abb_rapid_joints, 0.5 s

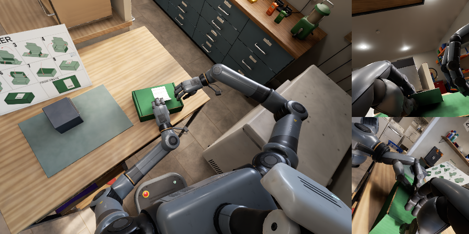R joints 48 73 -54 100 132 -55 -70, 538 -174 896, 2 29 -96, 6 95 29, 24, tips 17 27 124, 25 68 125, 6 67 125, -14 67 121. L joints 18 18 -64 93 -73 -66 118, 543 -58 898, 84 -21 -50, -55 -27 -79, 0, tips 17 -39 123, 24 -54 124, 6 -51 125, -13 -48 121. Torso joints 629. Base. Camera 172 162 1645, 32 -32 -89, -35 -91 20
T_ROB_R: MoveAbsJ [48.2,72.9,-53.7,99.8,131.8,-54.6,-69.8], vmax, fine, tool0;
T_ROB_R: g_MoveTo 24.3;
T_ROB_R: Set_thumb [16.6,26.7,123.9];
T_ROB_R: Set_index [25.4,67.6,124.8];
T_ROB_R: Set_middle [5.6,67.3,125.0];
T_ROB_R: Set_ring [-14.4,67.3,121.4];
T_ROB_L: MoveAbsJ [18.1,18.0,-63.5,92.9,-73.4,-65.7,118.2], vmax, fine, tool0;
T_ROB_L: g_MoveTo 0.0;
T_ROB_L: Set_thumb [17.0,-39.4,123.4];
T_ROB_L: Set_index [24.1,-53.8,124.2];
T_ROB_L: Set_middle [5.6,-51.1,124.6];
T_ROB_L: Set_ring [-12.6,-47.6,121.3];
Set_torso [629.4];
Set_base [0.0,0.0,0.0];

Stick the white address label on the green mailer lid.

T_ROB_R: MoveAbsJ [67.2,58.3,-65.2,89.8,113.5,-61.3,-47.6], vmax, fine, tool0;
T_ROB_R: g_MoveTo 8.7;
T_ROB_R: Set_thumb [16.7,31.9,123.7];
T_ROB_R: Set_index [25.0,62.4,124.8];
T_ROB_R: Set_middle [5.6,61.9,124.4];
T_ROB_R: Set_ring [-14.4,62.3,121.4];
T_ROB_L: MoveAbsJ [18.1,18.0,-63.6,92.8,-73.5,-65.8,118.2], vmax, fine, tool0;
T_ROB_L: Set_thumb [18.4,-45.5,121.4];
T_ROB_L: Set_index [24.0,-50.9,123.2];
T_ROB_L: Set_middle [5.6,-49.0,123.6];
T_ROB_L: Set_ring [-13.0,-48.1,121.2];
